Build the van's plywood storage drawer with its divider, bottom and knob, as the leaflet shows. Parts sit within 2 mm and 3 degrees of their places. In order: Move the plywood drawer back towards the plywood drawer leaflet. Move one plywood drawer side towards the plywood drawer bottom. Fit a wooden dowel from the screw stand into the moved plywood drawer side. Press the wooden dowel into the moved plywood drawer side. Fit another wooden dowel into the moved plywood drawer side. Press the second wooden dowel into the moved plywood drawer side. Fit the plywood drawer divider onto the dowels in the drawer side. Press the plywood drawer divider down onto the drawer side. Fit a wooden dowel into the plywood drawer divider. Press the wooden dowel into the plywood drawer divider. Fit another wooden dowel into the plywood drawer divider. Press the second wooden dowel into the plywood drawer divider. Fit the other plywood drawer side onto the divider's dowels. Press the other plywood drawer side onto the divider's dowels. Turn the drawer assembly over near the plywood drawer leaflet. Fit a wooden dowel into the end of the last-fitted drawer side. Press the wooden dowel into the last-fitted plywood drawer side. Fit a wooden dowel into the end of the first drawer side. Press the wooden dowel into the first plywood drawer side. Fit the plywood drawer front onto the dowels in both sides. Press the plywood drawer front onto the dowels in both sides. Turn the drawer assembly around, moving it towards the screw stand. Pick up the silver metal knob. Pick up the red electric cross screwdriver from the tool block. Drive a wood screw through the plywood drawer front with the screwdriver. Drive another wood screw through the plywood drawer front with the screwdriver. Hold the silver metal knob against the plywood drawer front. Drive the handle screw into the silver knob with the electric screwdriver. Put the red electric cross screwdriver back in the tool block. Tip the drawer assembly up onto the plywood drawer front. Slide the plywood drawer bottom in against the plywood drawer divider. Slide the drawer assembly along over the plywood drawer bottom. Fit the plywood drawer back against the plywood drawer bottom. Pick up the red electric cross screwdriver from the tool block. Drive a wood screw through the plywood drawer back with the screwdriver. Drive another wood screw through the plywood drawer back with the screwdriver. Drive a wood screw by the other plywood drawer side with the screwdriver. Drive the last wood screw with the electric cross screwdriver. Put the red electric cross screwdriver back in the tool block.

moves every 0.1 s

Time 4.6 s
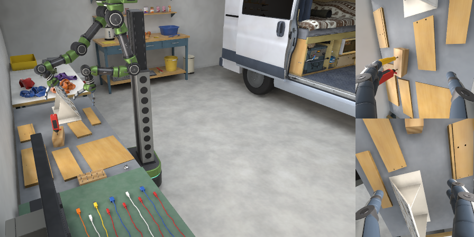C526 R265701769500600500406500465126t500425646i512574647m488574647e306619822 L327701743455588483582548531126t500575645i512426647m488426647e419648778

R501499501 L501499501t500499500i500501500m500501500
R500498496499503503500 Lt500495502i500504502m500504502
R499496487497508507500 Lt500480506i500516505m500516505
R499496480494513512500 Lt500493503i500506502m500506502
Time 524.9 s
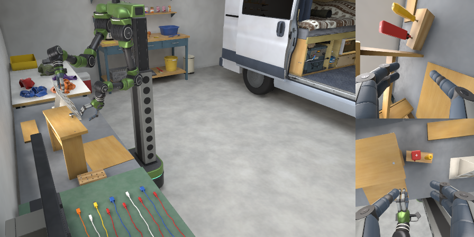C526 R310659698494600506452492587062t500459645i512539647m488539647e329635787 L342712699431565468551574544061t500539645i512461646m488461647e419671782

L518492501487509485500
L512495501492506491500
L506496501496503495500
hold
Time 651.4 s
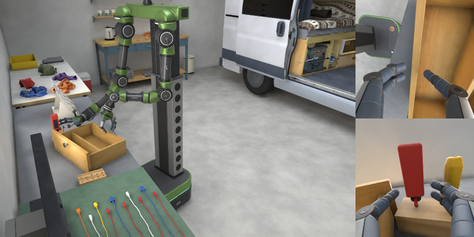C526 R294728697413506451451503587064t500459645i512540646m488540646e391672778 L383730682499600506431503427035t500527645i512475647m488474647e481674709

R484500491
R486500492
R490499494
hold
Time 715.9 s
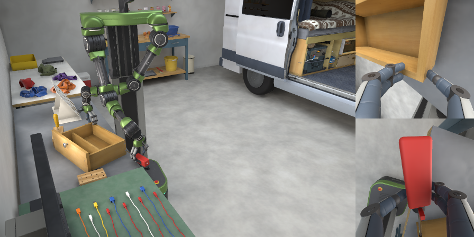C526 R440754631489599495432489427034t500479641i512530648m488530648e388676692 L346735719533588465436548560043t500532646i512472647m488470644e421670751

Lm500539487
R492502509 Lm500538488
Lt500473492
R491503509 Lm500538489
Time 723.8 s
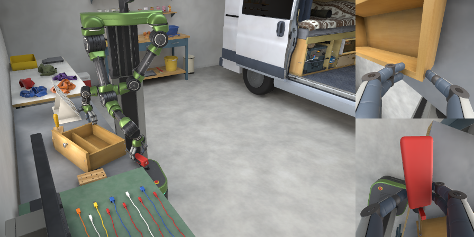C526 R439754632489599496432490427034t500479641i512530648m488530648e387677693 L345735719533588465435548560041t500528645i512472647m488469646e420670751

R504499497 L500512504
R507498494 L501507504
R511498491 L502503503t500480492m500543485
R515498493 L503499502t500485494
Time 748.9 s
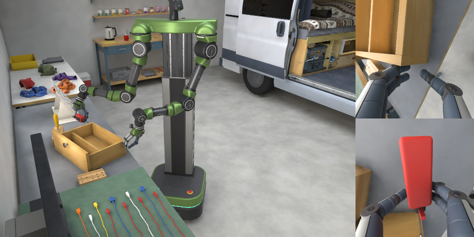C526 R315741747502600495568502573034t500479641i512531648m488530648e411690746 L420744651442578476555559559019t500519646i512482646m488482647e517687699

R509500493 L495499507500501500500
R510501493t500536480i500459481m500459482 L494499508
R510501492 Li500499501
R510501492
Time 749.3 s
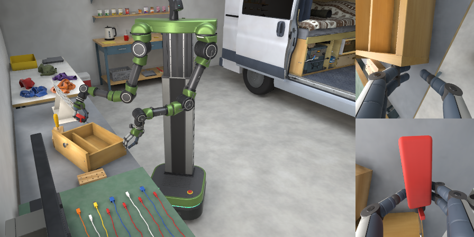C526 R315741747501600496568503573034t500479641i512530648m488530648e412691746 L420744651443578475555559560019t500519646i512483646m488482647e517687699

R510501492
R511501492
L494499508
Li500498502
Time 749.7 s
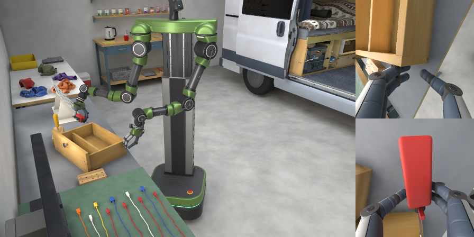C526 R315741746501600496568503573034t500479641i512530648m488530648e412691746 L420744651443578475554559560019t500519646i512482646m488482647e517687699

R510501492
R510501492
R510501492
R510502492
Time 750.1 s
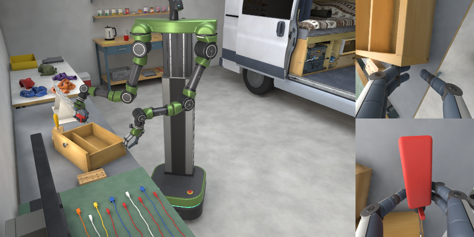C526 R315741746500600496568503573034t500479641i512530648m488530648e412691746 L420744651443578475554559560019t500519646i512482646m488482647e517687699

R511502492
hold
R511501492
hold
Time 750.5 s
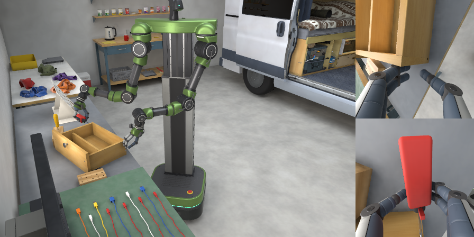C526 R316741746500600496568503573034t500479641i512530648m488530648e413691746 L420744651443578475554559560019t500519646i512482646m488482647e517687699

R511501491 Li500497502
hold
hold
R511502492
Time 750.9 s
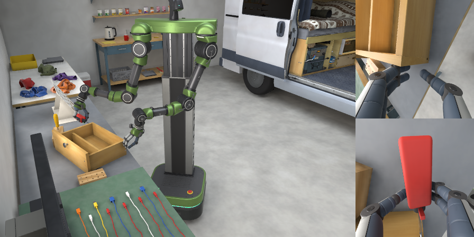C526 R316741745500600496568503573034t500479641i512530648m488530648e413691746 L420744651443578475554559560019t500519646i512482646m488482647e517687699

R511502492 L493499508
R511502492
R511502492
R511502491
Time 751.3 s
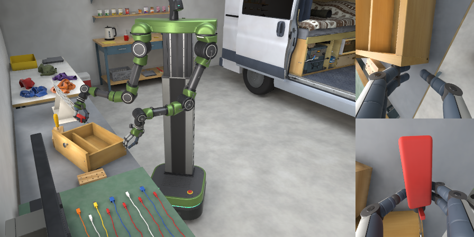C526 R316741745500600496568503573034t500479641i512530648m488530648e413691746 L420744651443578475554559560019t500519646i512482646m488482647e517687699

L493499509
Li500497502
R511502492
R512502492
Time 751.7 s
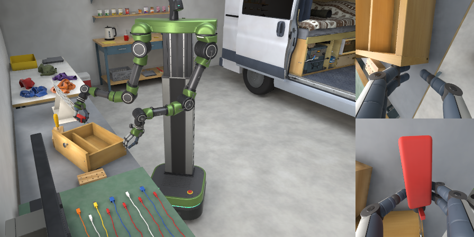C526 R317741745500600496568503573034t500479641i512530648m488530648e414691745 L420744651443578475554559560020t500519646i512482647m488482647e517687699

hold
R511502491
R511502491
hold
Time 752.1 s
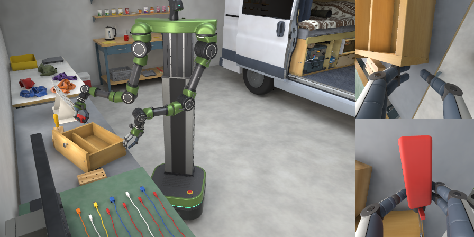C526 R317741745500600495568503573034t500479641i512530648m488530648e414691745 L420744651443578475554559560020t500519646i512482647m488482647e517687699

R512502491
hold
hold
R512502491
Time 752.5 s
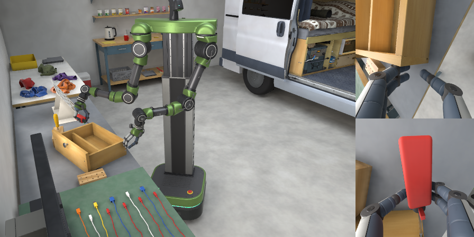C526 R317741744500600495568504573034t500479641i512530648m488530648e414692745 L420744651443578475554559560020t500519646i512482647m488482647e517687699

hold
hold
hold
R510502492
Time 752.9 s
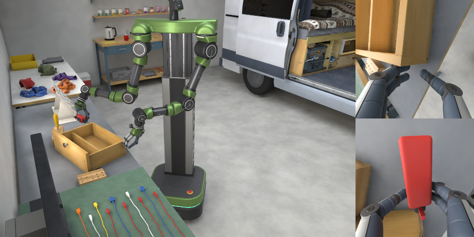C526 R317741744500600495568504573034t500479641i512530648m488530648e415692745 L420744651443578475554559560020t500519646i512482647m488482647e517687699

R509502493
R509503493
R510503493
hold
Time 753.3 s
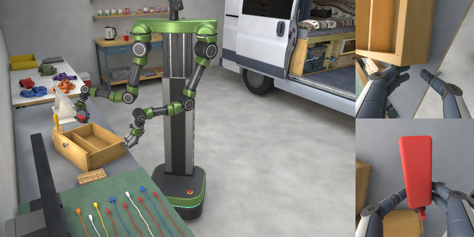C526 R318741744500600495568504573034t500479641i512530648m488530648e415692745 L420744651443578475554559560020t500519646i512482647m488482647e517687699

R510502493 Li500497501
R510502493
hold
R510501492
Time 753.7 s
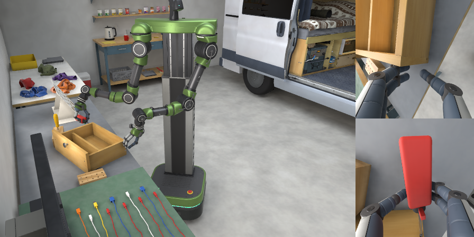C526 R318742744500600495568504573034t500479641i512530648m488530648e415692745 L420744651443578475554559560020t500519646i512481646m488482647e517687699

R510501492
hold
R511502493 L492498509i500498502
R511502492
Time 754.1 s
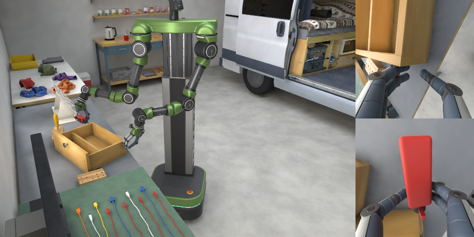C526 R318741743500600495568504573034t500479641i512530648m488530648e415692745 L420744651443578475554559560020t500519646i512482646m488482647e517687699

hold
R511502492
hold
R511502492
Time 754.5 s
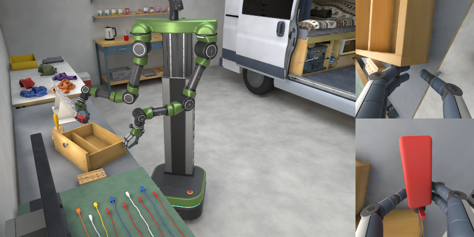C526 R318741743500600495568504573034t500479641i512530648m488530648e416692745 L420744651443578475554559560020t500519646i512482647m488482647e517687699

R511502492
R511502492
R511502492
R512502491
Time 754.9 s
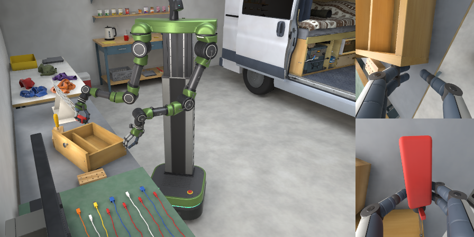C526 R318741743500600495568504573034t500479641i512530648m488530648e416692745 L420744651443578475554559560020t500519646i512482647m488482647e517687699

hold
hold
R512502491 Li500498502
hold
